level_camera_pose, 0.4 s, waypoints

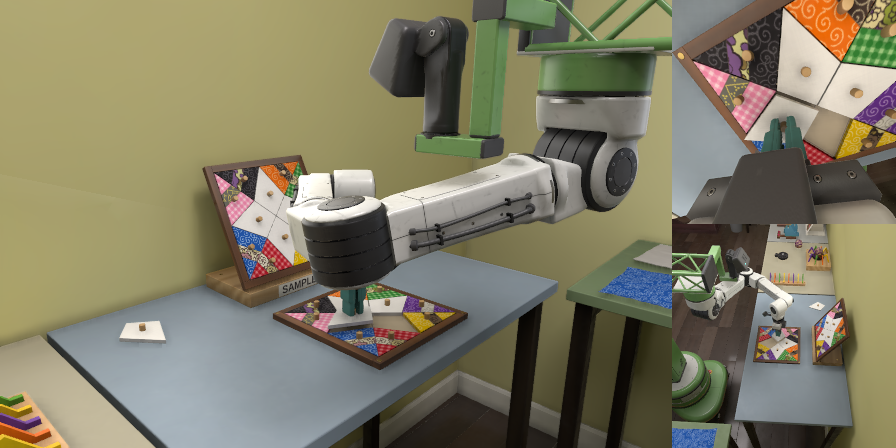R 33 407 911, 0 100 0, 84 0 54, 10. Base. Camera 1290, 0 26 97, 100 0 0
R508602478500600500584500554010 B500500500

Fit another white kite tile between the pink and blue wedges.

R508605478500600500584500554000
